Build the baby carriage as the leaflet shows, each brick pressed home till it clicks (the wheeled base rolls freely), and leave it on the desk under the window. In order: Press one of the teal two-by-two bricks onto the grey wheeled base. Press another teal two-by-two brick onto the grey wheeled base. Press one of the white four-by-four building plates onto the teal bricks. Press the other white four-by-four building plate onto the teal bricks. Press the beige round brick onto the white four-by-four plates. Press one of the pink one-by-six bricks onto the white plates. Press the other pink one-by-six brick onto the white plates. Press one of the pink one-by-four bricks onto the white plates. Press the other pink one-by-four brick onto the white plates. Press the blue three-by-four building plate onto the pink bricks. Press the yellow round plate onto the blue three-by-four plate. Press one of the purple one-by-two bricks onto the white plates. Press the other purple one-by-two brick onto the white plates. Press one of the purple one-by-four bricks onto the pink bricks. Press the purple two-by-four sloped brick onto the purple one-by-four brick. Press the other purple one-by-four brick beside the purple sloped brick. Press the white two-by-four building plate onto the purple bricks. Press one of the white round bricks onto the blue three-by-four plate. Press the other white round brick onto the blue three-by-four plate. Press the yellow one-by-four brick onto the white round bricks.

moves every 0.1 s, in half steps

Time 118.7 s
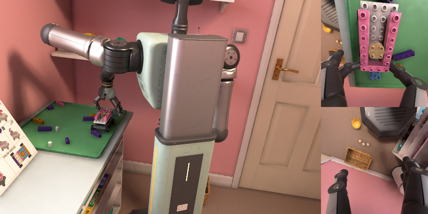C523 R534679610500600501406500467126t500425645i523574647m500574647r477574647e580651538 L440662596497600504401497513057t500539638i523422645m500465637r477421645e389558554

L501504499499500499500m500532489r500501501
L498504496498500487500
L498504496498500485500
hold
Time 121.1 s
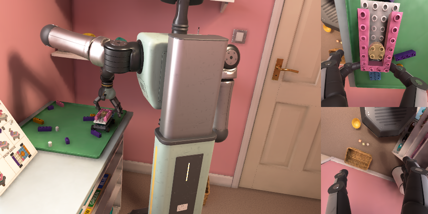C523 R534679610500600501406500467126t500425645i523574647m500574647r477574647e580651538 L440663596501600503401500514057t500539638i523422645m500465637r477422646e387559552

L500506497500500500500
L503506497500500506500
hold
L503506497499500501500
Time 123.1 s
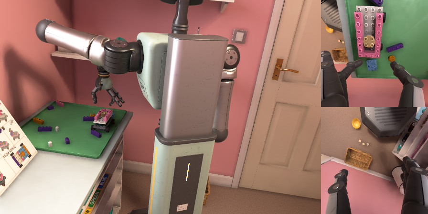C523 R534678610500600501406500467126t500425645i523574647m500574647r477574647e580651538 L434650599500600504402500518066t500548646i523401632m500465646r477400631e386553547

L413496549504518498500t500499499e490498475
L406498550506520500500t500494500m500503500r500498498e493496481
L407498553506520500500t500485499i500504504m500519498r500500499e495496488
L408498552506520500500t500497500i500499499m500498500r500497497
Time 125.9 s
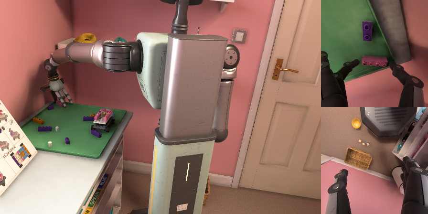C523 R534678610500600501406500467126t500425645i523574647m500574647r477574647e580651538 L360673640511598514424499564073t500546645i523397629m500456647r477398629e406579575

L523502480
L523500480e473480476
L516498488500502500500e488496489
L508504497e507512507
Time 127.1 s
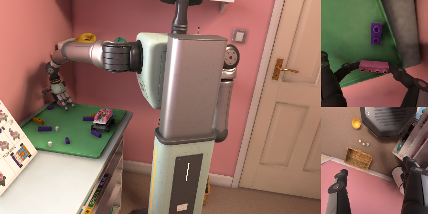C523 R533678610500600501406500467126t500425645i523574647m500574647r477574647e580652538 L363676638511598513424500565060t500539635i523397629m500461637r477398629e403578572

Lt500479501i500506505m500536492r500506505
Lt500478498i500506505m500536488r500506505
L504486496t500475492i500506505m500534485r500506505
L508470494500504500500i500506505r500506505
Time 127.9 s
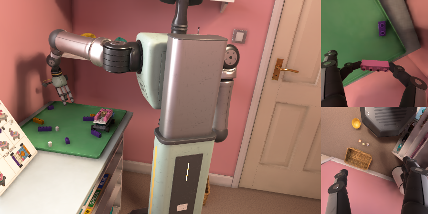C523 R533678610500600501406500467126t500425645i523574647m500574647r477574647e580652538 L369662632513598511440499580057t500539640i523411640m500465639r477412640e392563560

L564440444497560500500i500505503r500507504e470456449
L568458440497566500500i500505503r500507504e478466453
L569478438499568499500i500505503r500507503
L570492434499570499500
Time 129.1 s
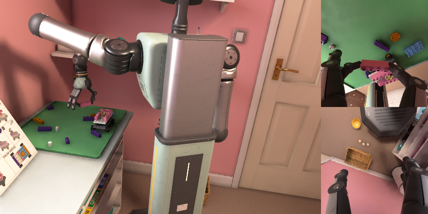C523 R533679610500600501406500467126t500425645i523574647m500574647r477574647e580652538 L413653591510599487578500563057t500539639i523418644m500464639r477423645e384547539

L569498438500568500500
L569498435500568500500
L569500435499566501500
L566504438497564500500e514488532
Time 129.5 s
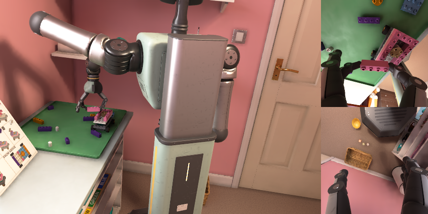C523 R533678610500600501406500467126t500425645i523574647m500574647r477574647e580652538 L427653577502599483599501516057t500538639i523418644m500464639r477423645e385545541

L554512452499550499500e516494533
L537518468500534500500
L520516480500518500500
hold
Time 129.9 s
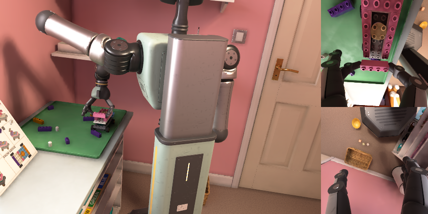C523 R534679610500600501406500467126t500425645i523574647m500574647r477574647e580652538 L435656569497598483599501487057t500538639i523418644m500464639r477423645e387545547

hold
hold
L503502500494500500500
L504508501492502500500
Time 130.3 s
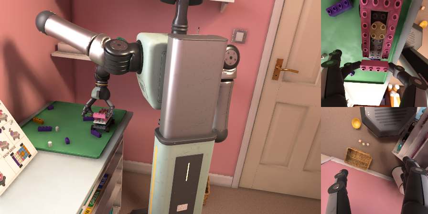C523 R533678610500600501406500467126t500425645i523574647m500574647r477574647e580652538 L435656569497598481599501487057t500538639i523418644m500464639r477423645e388545548

L503518503
L503522503499500501500e502524515
L500518500e496528507
L501510499e496520502
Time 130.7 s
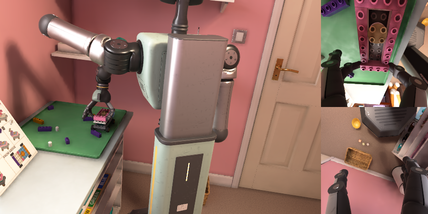C523 R533678610500600501406500467126t500425645i523574647m500574647r477574647e580651538 L436661569496598479599501486057t500538639i523418644m500464639r477423645e388549551

L501504499e499512499
L501502499
L501502499
L501504499
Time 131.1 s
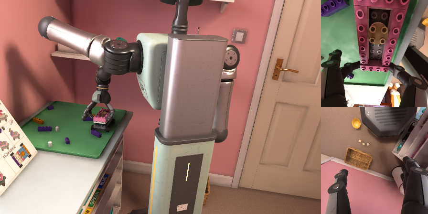C523 R534678610500600501406500467126t500425645i523574647m500574647r477574647e580652538 L436662569496598479599501487057t500539639i523418644m500464639r477423645e388551551

hold
hold
hold
L501504499500500497500
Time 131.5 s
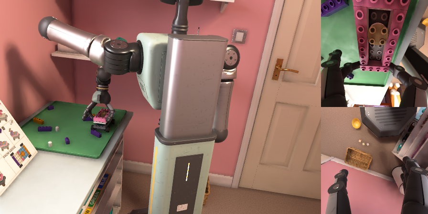C523 R534679610500600501406500467126t500425645i523574647m500574647r477574647e580652538 L436662569496598479599501486057t500538639i523418644m500464639r477423645e388551551

L501504499500500494500
L500504497500500494500
hold
L501504499500500506500
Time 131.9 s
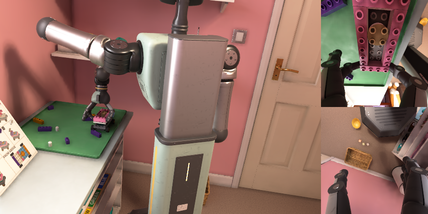C523 R533678610500600501406500467126t500425645i523574647m500574647r477574647e580652538 L436662569499598479599498486057t500538639i523418644m500464638r477423645e387552549

L504504498502500515500
L504504498502500513500
L501504499500500503500
L500504497500500492500
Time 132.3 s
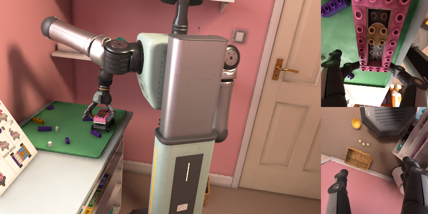C523 R534679610500600500406500467126t500425645i523574647m500574647r477574647e580652538 L436663570493598480599504486057t500538639i523418644m500464638r477423645e389551553

L498504496498500485500
hold
hold
L503504500502500507500
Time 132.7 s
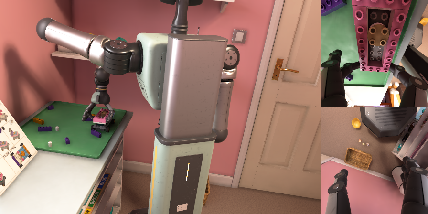C523 R533678610500600501406500467126t500425645i523574647m500574647r477574647e580652538 L435663569499598479599498486057t500539639i523418644m500464638r477423645e387552549

L504504498502500515500
hold
hold
L500504497500500497500
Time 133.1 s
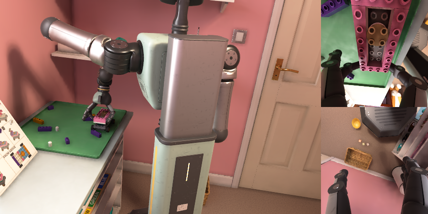C523 R534679610500600501406500467126t500425645i523574647m500574647r477574647e580652538 L436663569493598480599504486057t500538639i523418644m500464638r477423645e389552553

L500504497500500494500
hold
L500504497499500499500
hold
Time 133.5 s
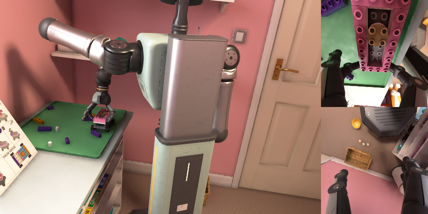C523 R534678610500600501406500467126t500425645i523574647m500574647r477574647e580652538 L436663569496598479599501486057t500538639i523418644m500464638r477423645e388552551

hold
R501500499e510500507 L501498499t500488498m500518496
Lt500499500m500501500
L501498499t500500501m500500501
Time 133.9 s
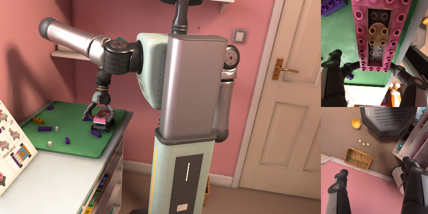C523 R534679610500600501406500467126t500425645i523574647m500574647r477574647e582652539 L436663569496598479599501486058t500540639i523418644m500464638r477423645e388552551

Lt500500501m500500502
Lt500499502m500500503
L501496499t500499502i500499499m500500503r500498499
L501484499t500503506m500496508
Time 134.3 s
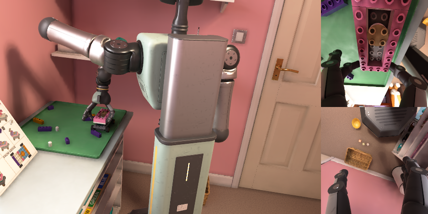C523 R534679610500600501406500467126t500425645i523574647m500574647r477574647e582652539 L436663569496598479599501486062t500541641i523418644m500461641r477423645e388552551

L501470499t500503506m500496508
L501460499500496500500t500503505m500498505
L501458501500490500500t500508501i500480486m500501497r500476485
L502472510500474500500t500503499m500503494
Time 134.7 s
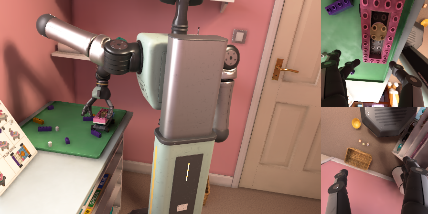C523 R534679610500600501406500467126t500425645i523574647m500574647r477574647e582652539 L436655569497598479599501490070t500546647i523414641m500458647r477417642e387548548

L502490515500456500500t500498496m500503492
L503498521500440500500t500493492m500503493
L503498524500432500500t500490488m500503493e491508484
L503498524500428500500t500493497i500500499m500505498e490506481
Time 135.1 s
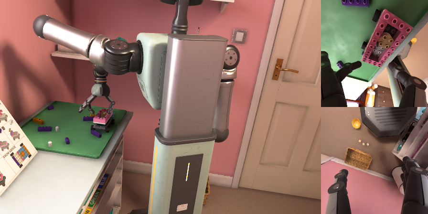C523 R533679610500600501406500467126t500425645i523574647m500574647r477574647e582652539 L436654574506598479595501531061t500541640i523398629m500463638r477398630e385549544

L503498524501428501500t500490501i500504503m500516494r500502502e490510481
L503500524501428501500t500501499i500499500m500500498r500500499e487514475
L503500524501428499500t500498497m500499500e489514474
L503498524500428500500t500495498i500502502m500506498r500501501
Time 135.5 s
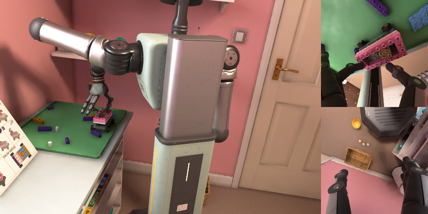C523 R534679610500600500406500467126t500425645i523574647m500574647r477574647e582652539 L436654580515598486565501576049t500536638i523398630m500469635r477400631e383552539

L504498522501430501500t500503499i500499499m500496500r500497498
L504498522501430501500t500502499m500498500
L504498522500428500500t500504497m500492501
L506498524500428500500e495506488
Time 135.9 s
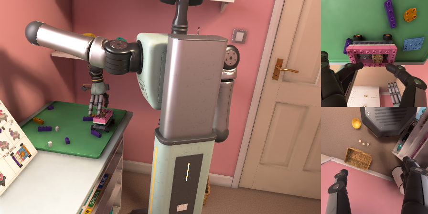C523 R534679610500600501406500467126t500425645i523574647m500574647r477574647e582652539 L437654585520598496516501599051t500536635i523398629m500467635r477399631e381555535

L504498522501428501500e500502494
L504498522501428501500m500499500
L506498524500428500500
L506500524500428500500
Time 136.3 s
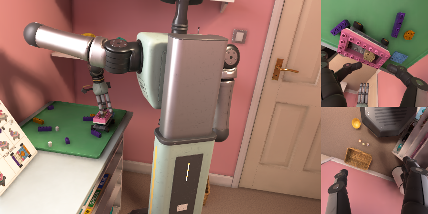C523 R534679610500600501406500467126t500425645i523574647m500574647r477574647e582651539 L438654591519598507462501593055t500537634i523398629m500465635r477399631e380556533

L506498524499428501500
L506498524499428501500
L506498524500428500500e508496524
L507498522500428500500
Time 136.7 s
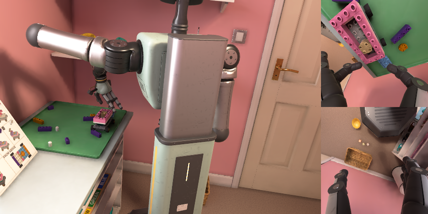C523 R534679610500600501406500467126t500425645i523574647m500574647r477574647e582652539 L438654596512598515419501559055t500537633i523397629m500465635r477399631e381556537

L506498524500428500500
L506498524500428500500
L506498524499428501500
L507498525499428501500e524490554
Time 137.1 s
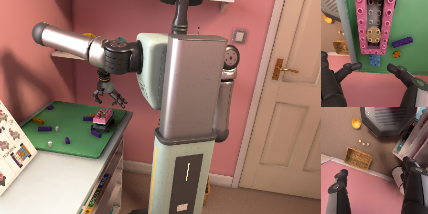C523 R533679610500600501406500467126t500425645i523574647m500574647r477574647e582652539 L439654602502598518400501509055t500537633i523397629m500465635r477399631e385556545

L506498527500426500500e528492555
L506498524500428500500e530496554
L506500524500428500500e530498551
L506498527500428500500e534494552
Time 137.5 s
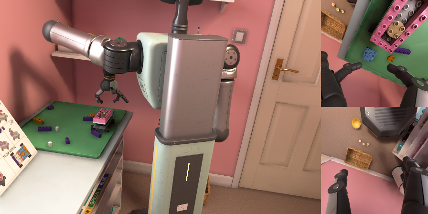C523 R534679610500600501406500467126t500425645i523574647m500574647r477574647e582652539 L440654608492598516410500456055t500537633i523397629m500465635r477399631e391555557

L504498525500428500500e540480552
L504496525500428500500e539478549
L506500524500428500500e544476547
L506510524499426499500e542490546
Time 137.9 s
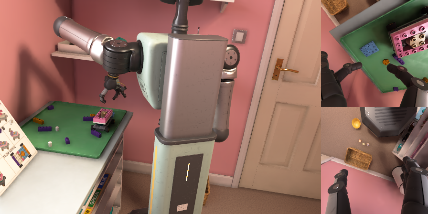C523 R534679610500600501406500467126t500425645i523574647m500574647r477574647e582652539 L440654613485598510447500415055t500537633i523397629m500465635r477399631e399550567

L504524525499430499500e533516541
L504550522500436500500e529542539
L502568518500446500500e526554534
L502562513500464500500e521546524
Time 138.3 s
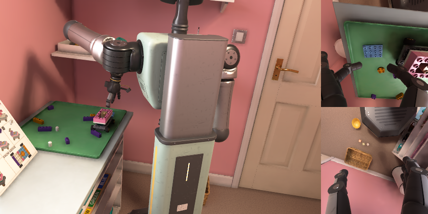C523 R534679610500600501406500467126t500425645i523574647m500574647r477574647e582652539 L441664618483599501492499400055t500537633i523397629m500465635r477399631e406557576

L502542504501484501500e512530514
L501518499e500514503
L501504499501500499500e501506501
hold
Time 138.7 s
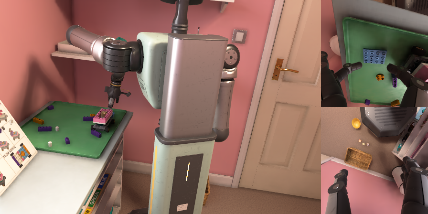C523 R534679610500600501406500467126t500425645i523574647m500574647r477574647e582652539 L441670619483598500500500400055t500537633i523397629m500465635r477399631e408561577

hold
hold
hold
L500500497
L498500496
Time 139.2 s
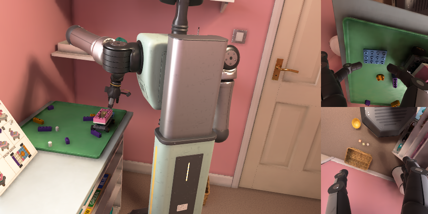C523 R534679610500600501406500467126t500425645i523574647m500574647r477574647e582652539 L441670619483599500499500400055t500537633i523397629m500465635r477399631e407561577

hold
hold
hold
L500508500
L500518500501500501500
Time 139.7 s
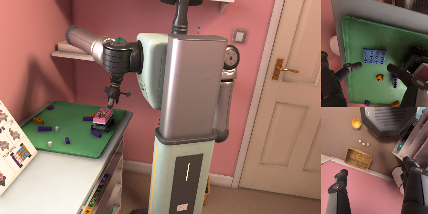C523 R534679610500600501406500467126t500425645i523574647m500574647r477574647e582652539 L440671619483599500499500400055t500537633i523397629m500465635r477399631e407562577

L501528499
L503530500
L503524500500500500500
L501512499
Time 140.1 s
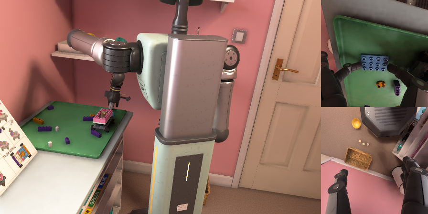C523 R534679610500600501406500467126t500425645i523574647m500574647r477574647e582652539 L441677619483598500499500400055t500537633i523397629m500465635r477399631e408566578

L500504500
hold
hold
Lt500498500m500502500
Lt500495499i500502502m500507499r500500499
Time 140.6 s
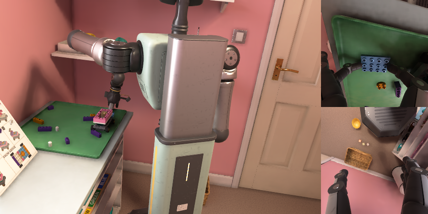C523 R534679610500600501406500467126t500425645i523574647m500574647r477574647e582652539 L441678619483598500499500400054t500537633i523397629m500465635r477399631e409566578

Li500504503r500502501
Li500505504r500502502
L500500497i500505504m500505499r500501501
L500496497t500496499
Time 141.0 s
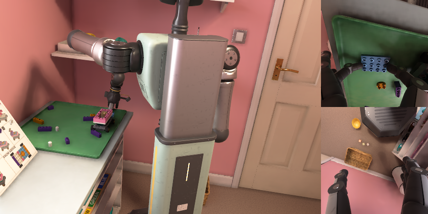C523 R534679610500600501406500467126t500425645i523574647m500574647r477574647e582652539 L440678619483598500499500400052t500536633i523403633m500466635r477403634e408566578

L500492497t500495499i500504503m500507498r500501500
L501482499i500505504m500508498r500502501
L501476499t500494498i500505504m500509497r500502502
L501484499t500493498i500506504m500510497r500507504
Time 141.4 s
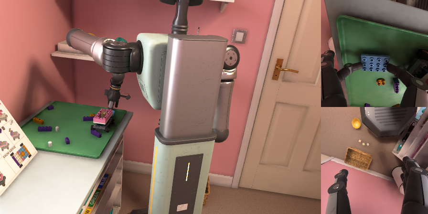C523 R534679610500600501406500467126t500425645i523574647m500574647r477574647e582652539 L440674619483598500499500400052t500536633i523407637m500466635r477405635e408564577

L501494499i500507504m500511497
Lt500492497i500507504m500512496r500507504
Lt500491497i500507504m500513496r500507504
L501496499
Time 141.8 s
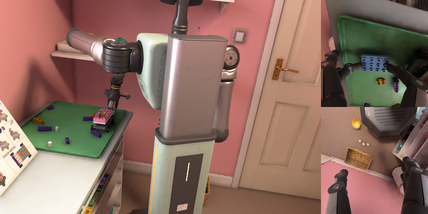C523 R534679610500600501406500467126t500425645i523574647m500574647r477574647e582652539 L440674619483598500499500400052t500536633i523415641m500466635r477414641e408564577

L501482499i500506503r500506504
L501464499i500506503r500506503e500474497
Re499498501 L501436493500506500500r500506503e492456490
L499414486500514500500m500512496r500504502e489444482
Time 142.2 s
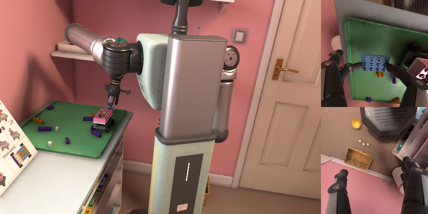C523 R534678610500600501406500467126t500425645i523574647m500574647r477574647e582653539 L441664619483598501496500400052t500536633i523421644m500466635r477421644e407559576

L499418477500524500500e490428478
L500438467499532501500e490434475
L498462466500536500500
L498486463500538500500
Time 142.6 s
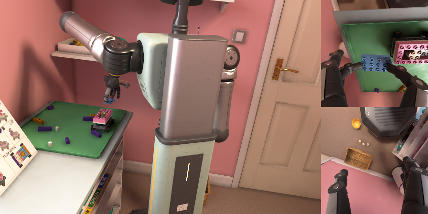C523 R534679610500600501406500467126t500425645i523574647m500574647r477574647e582652539 L440653612483598505472500404052t500536633i523422645m500466635r477422645e403546570

L495498463500538500500
L497498465499538501500
L500498465499538501500
L500498465500536500500
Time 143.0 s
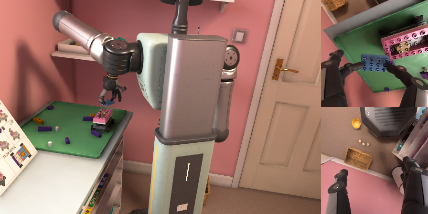C523 R534679610500600501406500467126t500425645i523574647m500574647r477574647e582652539 L439653605485598509446500416052t500536633i523422645m500466635r477422645e398545564

L498500466500536500500
L497500465499538499500
L497498465500538500500
L500498465500538500500
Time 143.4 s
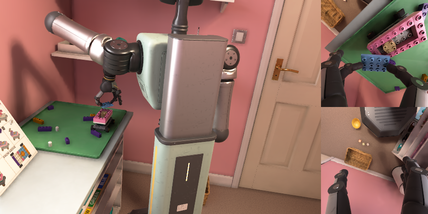C523 R534679610500600501406500467126t500425645i523574647m500574647r477574647e582652539 L438653597488598513424500435052t500536633i523422645m500466635r477422645e393546557

L500498465500538500500
L498498466500536500500
L497500465500538500500
L498500463500538500500
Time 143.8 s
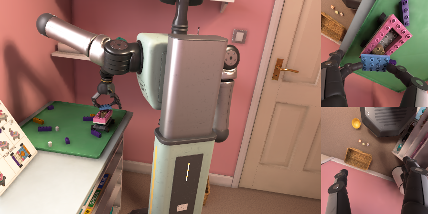C523 R534679610500600501406500467126t500425645i523574647m500574647r477574647e582652539 L438653590493599516409500460052t500536633i523422645m500466635r477422645e387547548

L500498465500538500500
L498498466500538500500
L498498466499538501500
L500498465499538501500
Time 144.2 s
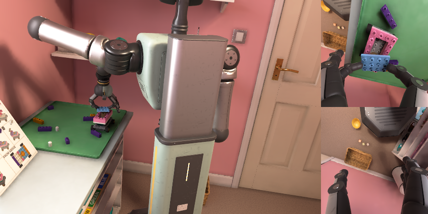C523 R534679610500600501406500467126t500425645i523574647m500574647r477574647e582652539 L437653582498599517401500488052t500536633i523422645m500466635r477422645e383550538

L498500466500536500500
L498504469500534500500e482530449
L499514475500528500500e487538461
L499520483500518500500e492528476
